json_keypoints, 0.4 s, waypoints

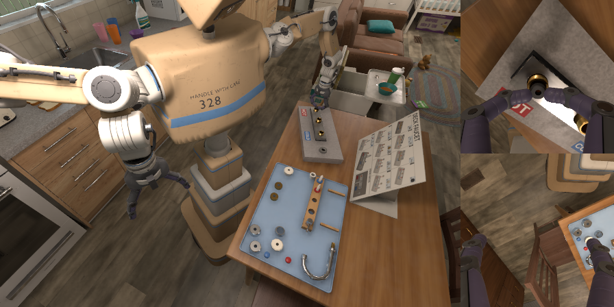R 296 -336 1163, 0 0 -100, 0 100 0, 126, tips 0 -74 146, 0 74 147. L 39 671 832, 0 0 -100, 100 3 0, 13, tips 0 16 130, 0 -14 130. Base. Camera 633 -340 1663, -55 36 -76, 57 82 -2
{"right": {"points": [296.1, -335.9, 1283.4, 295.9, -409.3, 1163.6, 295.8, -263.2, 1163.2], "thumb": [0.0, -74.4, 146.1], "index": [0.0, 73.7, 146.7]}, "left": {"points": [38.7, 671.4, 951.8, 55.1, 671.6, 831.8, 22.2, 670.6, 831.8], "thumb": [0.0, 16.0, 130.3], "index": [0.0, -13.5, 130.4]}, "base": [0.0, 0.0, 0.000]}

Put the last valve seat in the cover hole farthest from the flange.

{"right": {"points": [295.8, -335.8, 1283.6, 295.7, -409.0, 1163.7, 295.6, -262.9, 1163.4], "index": [0.0, 73.6, 146.8]}, "left": {"points": [38.7, 671.4, 949.8, 48.7, 671.3, 829.8, 28.7, 670.9, 829.8], "thumb": [0.0, 10.3, 127.1], "index": [0.0, -5.4, 126.3]}, "base": [-0.1, 0.2, 0.001]}
